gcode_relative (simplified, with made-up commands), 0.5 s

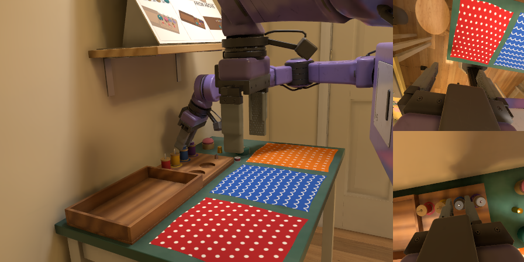R 660 -184 76, 49 -9 -87, -16 -99 0, 30. L 360 250 232, 0 0 -100, -17 -99 0, 94. Base. Camera 252 758 373, 34 -91 -24, -94 -34 -5

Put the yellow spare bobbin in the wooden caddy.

T1 G91 G1 X-22.8 Y-13.7 Z24.5
